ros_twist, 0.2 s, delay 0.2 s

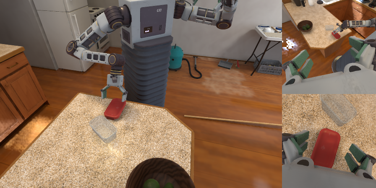R 363 -431 97, 37 -33 -87, -67 -74 0, 112. L 419 96 547, 9 -74 -66, -91 -34 25, 112. Camera 1057 -640 714, -67 38 -63, 50 87 0

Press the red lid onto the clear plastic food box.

right_twist: {linear: {x: -0.007, y: 0.003, z: -0.007}, angular: {x: 0.00, y: 0.00, z: 0.00}}
right_gripper: {position: 0.112}
left_twist: {linear: {x: 0.000, y: 0.000, z: 0.000}, angular: {x: 0.00, y: 0.00, z: 0.00}}
left_gripper: {position: 0.112}
